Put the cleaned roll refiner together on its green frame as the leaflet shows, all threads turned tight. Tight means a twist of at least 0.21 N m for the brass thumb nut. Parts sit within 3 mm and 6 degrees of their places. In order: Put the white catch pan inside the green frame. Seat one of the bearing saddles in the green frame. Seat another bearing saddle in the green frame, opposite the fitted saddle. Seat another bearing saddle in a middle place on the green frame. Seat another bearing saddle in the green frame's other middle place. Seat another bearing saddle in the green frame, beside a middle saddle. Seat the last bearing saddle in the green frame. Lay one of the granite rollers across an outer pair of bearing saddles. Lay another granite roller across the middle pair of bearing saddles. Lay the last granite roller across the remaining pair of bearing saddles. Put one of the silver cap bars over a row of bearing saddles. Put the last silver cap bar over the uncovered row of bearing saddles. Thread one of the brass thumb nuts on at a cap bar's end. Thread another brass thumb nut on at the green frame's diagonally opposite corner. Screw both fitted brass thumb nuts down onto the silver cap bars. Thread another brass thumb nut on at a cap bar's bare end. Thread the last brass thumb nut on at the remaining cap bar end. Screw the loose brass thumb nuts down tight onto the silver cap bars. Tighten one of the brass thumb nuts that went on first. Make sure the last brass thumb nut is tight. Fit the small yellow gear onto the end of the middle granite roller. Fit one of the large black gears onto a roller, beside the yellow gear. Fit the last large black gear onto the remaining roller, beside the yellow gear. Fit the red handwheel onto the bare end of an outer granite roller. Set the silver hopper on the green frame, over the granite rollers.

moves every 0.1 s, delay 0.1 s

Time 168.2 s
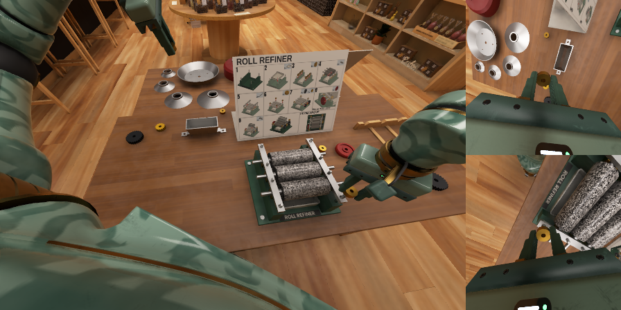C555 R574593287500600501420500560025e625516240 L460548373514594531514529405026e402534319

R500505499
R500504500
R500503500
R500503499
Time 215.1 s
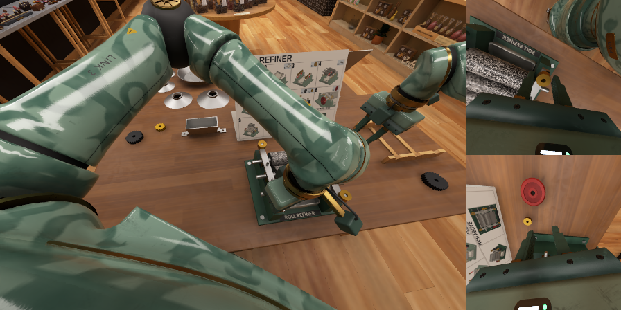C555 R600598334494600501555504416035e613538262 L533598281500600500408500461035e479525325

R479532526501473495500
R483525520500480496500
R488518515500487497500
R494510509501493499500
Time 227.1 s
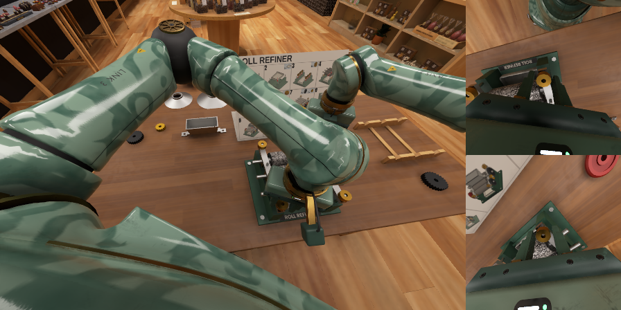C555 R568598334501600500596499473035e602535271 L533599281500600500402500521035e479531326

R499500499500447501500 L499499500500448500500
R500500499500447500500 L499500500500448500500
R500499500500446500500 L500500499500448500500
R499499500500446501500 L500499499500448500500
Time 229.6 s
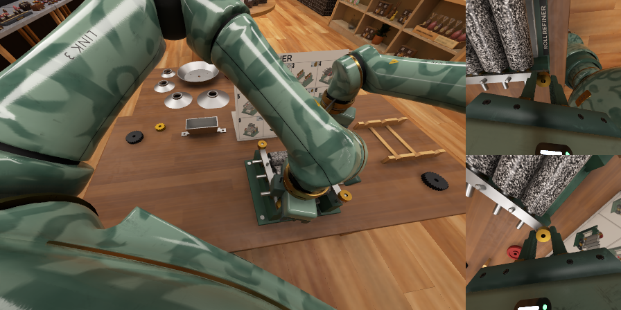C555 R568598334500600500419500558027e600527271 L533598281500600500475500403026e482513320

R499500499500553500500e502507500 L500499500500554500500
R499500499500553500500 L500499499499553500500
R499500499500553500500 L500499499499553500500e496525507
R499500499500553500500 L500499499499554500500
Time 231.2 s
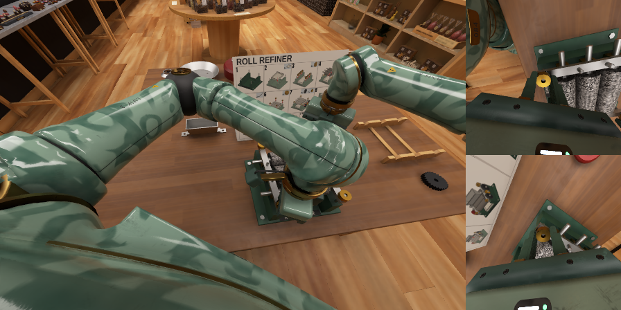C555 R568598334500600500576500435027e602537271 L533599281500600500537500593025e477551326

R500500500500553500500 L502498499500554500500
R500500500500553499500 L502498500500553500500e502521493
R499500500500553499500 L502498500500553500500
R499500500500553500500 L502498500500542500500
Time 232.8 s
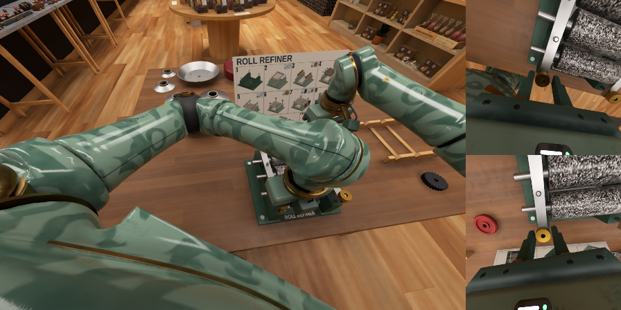C555 R568598334500600500407500464037e602549270 L533599281500600500595500532035e478562323

R500499500500447500500 L499500499500446500500
R500499499500447501500 L499500499500446500500e500480505
R500499499500447501500 L499499499500447499500
R500499499500447500500 L499499499500447499500
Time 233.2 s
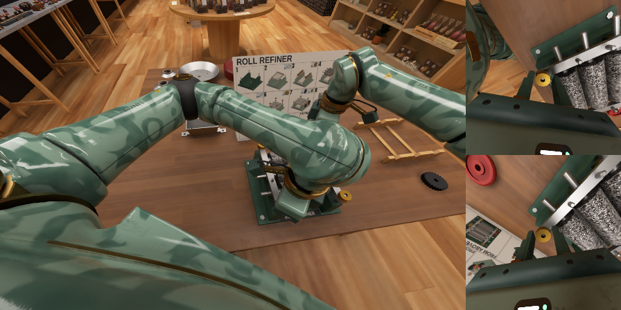C555 R568598334500600500472500404035e602543271 L533599281500600500532500595035e478551326

R500498500501447500500 L499499499500446500500
R499499500500447501500 L500500499500446500500e501481502
R500499499500448500500 L500500499500447500500
R500500499500448500500 L500500500500447500500
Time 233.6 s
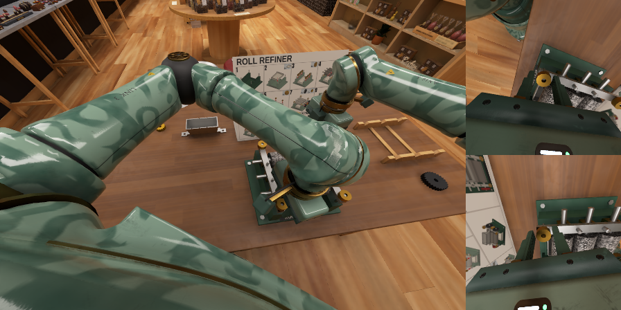C555 R568598334500600500541500409035e602540271 L533599281500600500461500592035e478544327

R500499500500447500500 L499499500500447500500
R499499500500447501500 L499499499500447500500
R500499500500447501500 L499499499500446500500e501482499
R500500499500447500500 L500500500500446500500
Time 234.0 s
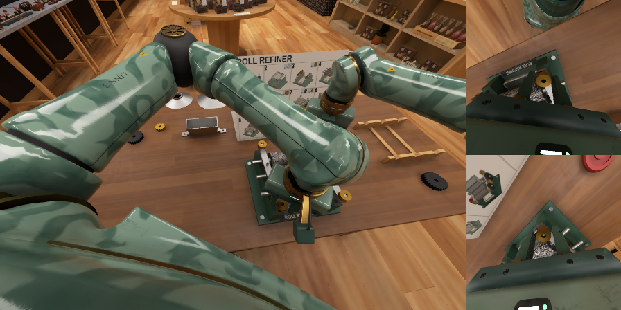C555 R568598334500600500594500466035e602536271 L533599281500600500407500536035e479534326

R500499499500447500500 L500500500500447500500
R499499500500447501500 L499499499500447500500
R499499500500447501500 L499499499500446500500
R500499500501447500500 L499500500501446500500
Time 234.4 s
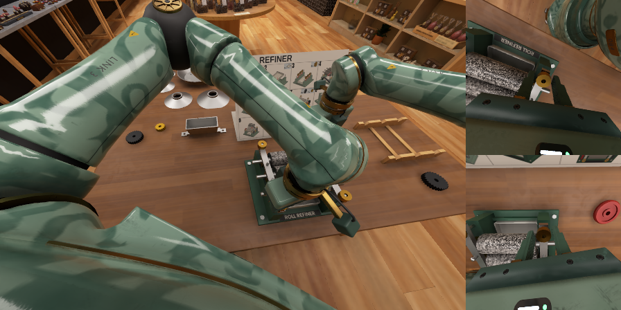C555 R567598334500600500590500545035e601533271 L533599281500600500410500456035e479525325

R500500499500447500500 L499500500501447500500
R500499499500447500500 L500499499500447500500e503482493
R500499500500447501500 L500499499500446500500
R500499500500447501500 L499500500500446500500
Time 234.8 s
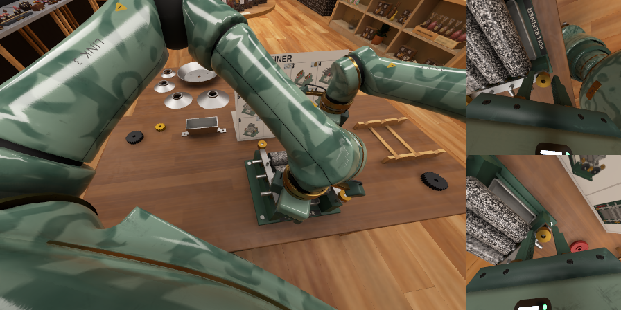C555 R568598334501600500530499596035e601531271 L534599281500600500471500404035e481516322

R500500499500448500500 L499500500500450500500
R500499499500448500500 L500499500500470500500
R500499500500447500500 L500499499500490500500
R500500500500447500500
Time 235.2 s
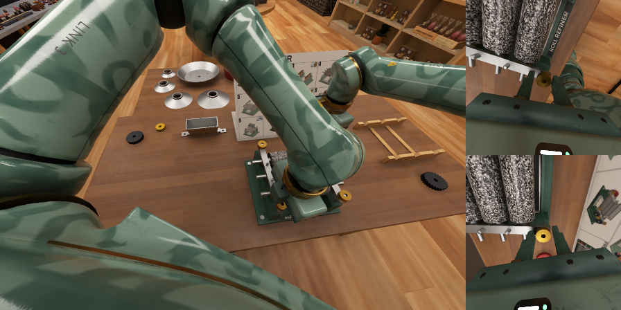C555 R568598334500600500452500588035e600529271 L534599281500600500528500404035e483509318

R500500500500447500500
R499499499500447500500
R499499499500451500500
R500499500500469500500
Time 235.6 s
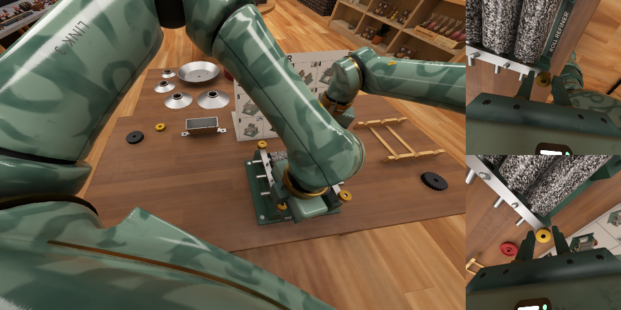C555 R568598334501600501402500518035e600527271 L533599281500600499528500404035e483509318

hold
hold
R499500499500500500500
R499500499500504500465 L500499500501503500465
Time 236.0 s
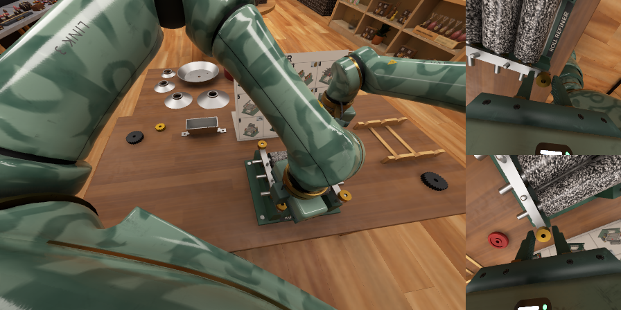C555 R568598334501600501400500509035e600526271 L533599281500600499528500404035e483509318

R500499499500522500500e502505500 L500499500500522500500
R500499499500542500500 L500500500500543500500
R500500500500552500500 L500500500500552500500
R500500500500553500500 L500500500499553500500
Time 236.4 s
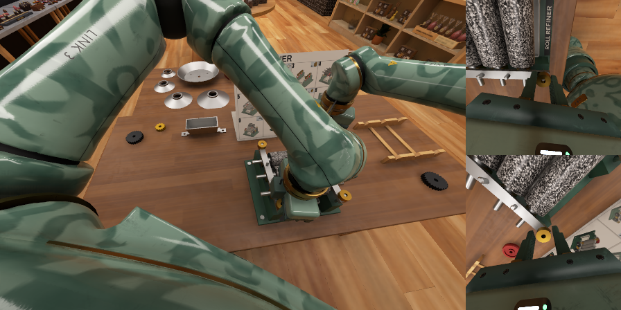C555 R567598334500600500413500550027e600528271 L533599281500600500485500401026e482512320

R500500500500553500500 L500500500499553500500
R500500500500553500500 L500499499499553500500
R500500500500553500500 L500499499499553500500
R500500500500553499500 L500499499499553500500
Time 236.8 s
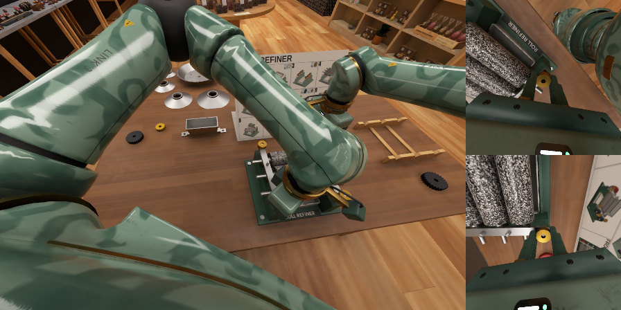C555 R567598334500600500476500597027e601529271 L533599281500600500418500443025e480521324

R500500500500553499500 L500499499499553500500
R500500500500553500500 L500499499499553500500e497524504
R500500499500553500500 L501499499499553501500
R500500499500553499500 L501499499500553501500
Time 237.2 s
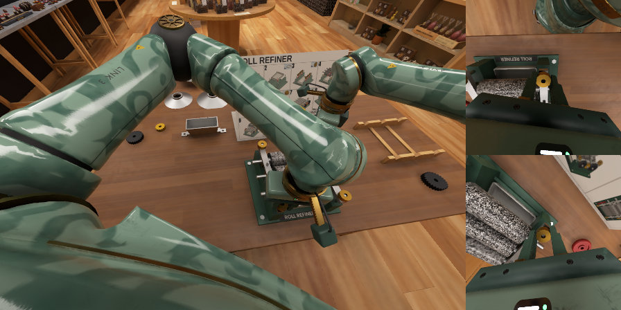C555 R568598334500600500553500585027e601531271 L533599281500600500402500520025e479531326

R500500499500553500500 L501499499500553500500
R500500499500553500500 L501499499500553500500
R500500499500553499500e501509500 L501499499500553500500e499523500
R499500499500553499500 L501499499500553501500
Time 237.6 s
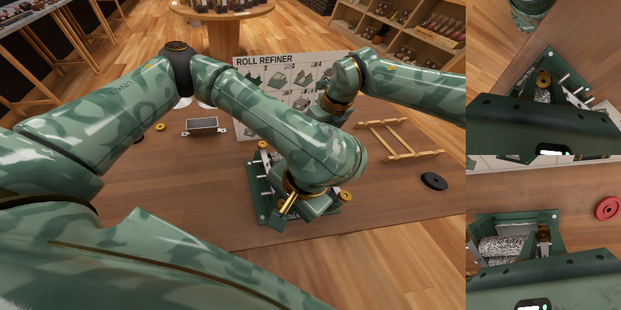C555 R568598334500600500598500520027e602534271 L533599281500600500446500584025e478540327

R499500499500553500500 L501499499500553501500
R499500499500553500500 L501498499500553500500
R499500499500553500500 L501498499500553500500e500522497
R499500499500553500500 L502498499500553500500
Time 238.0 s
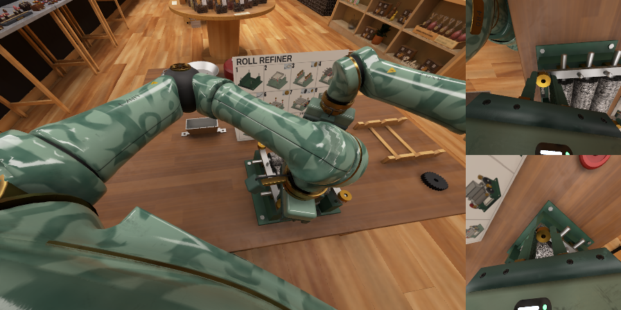C555 R568598334500600501582500443027e602537271 L533599281500600500524500597025e478549326

R499500499500553499500 L502498499500553500500
R499500499500553500500 L502498500500553500500
R499500499500552500500 L502498500500553500500e501521493
R499500499499553500500 L502498500500549500500
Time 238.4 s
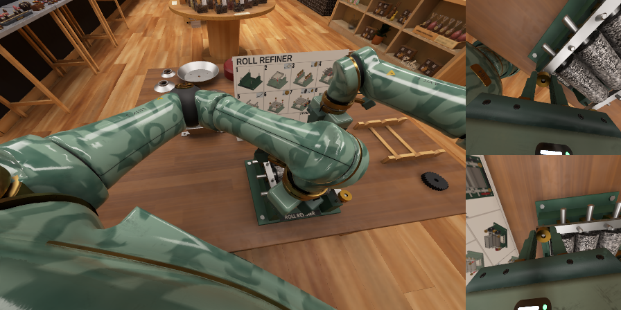C555 R568598334501600501516501401027e603540270 L533599281500600500587500550025e478558324

R499500500500553500500 L502498500500531500500
R499500500500553500500
R499500500500553500500
R499500500500553500500
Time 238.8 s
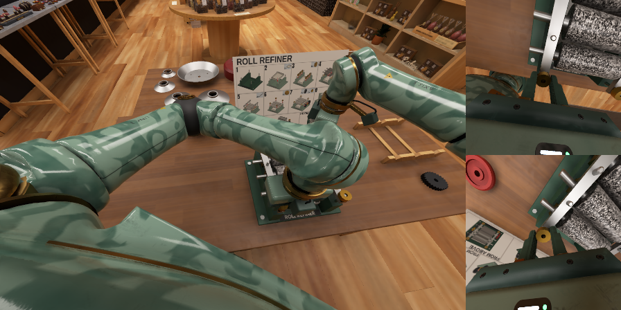C555 R568598334501600500439501421027e602544271 L533600281500600500599501514025e478564322

R499500500500552500500e498514499
R499500500500549500500
R499500500500531500500
hold
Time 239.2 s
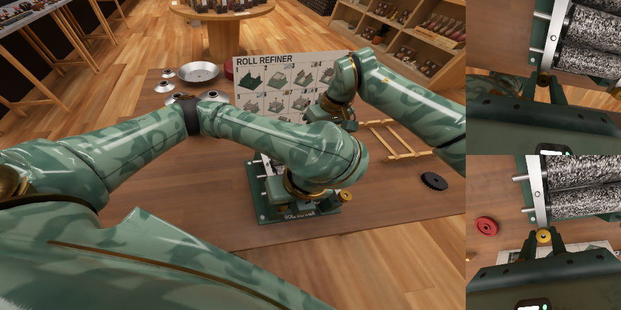C555 R568598334501600500402501482027e602549270 L533600281499600500599501514025e478564322

hold
hold
R499500500500477500510 L502498500500477499510
R499500500500455501508 L502498500500455499500
